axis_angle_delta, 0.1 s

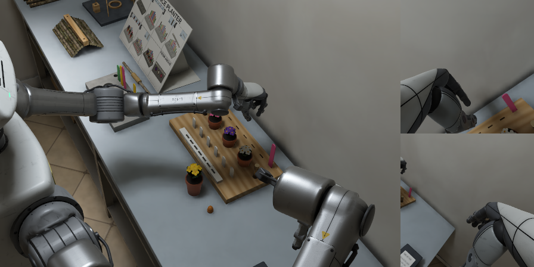R 496 -460 515, 0 0 -100, 100 0 0, 104, tips 9 -10 133, 25 112 135, 7 113 135, -11 113 131. L 820 41 220, 10 -1 -100, -99 13 -10, 9, tips 16 -32 134, 17 -69 135, 7 -47 80, -11 -44 71. Base. Camera -15 -723 1327, 43 53 -73, 79 -61 2

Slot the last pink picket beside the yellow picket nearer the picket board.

right position: 0.0 0.0 0.0; rotation: 0.12 -0.99 -0.12 0.1
left position: 1.6 -4.8 -0.4; rotation: -0.62 -0.79 -0.02 0.5; gripper: 0.9; thumb: 0.0 0.0 0.0; index: 0.0 0.0 0.0; middle: 0.0 0.0 0.0; ring: 0.0 0.0 0.0
base: 0.0 0.0 0.0
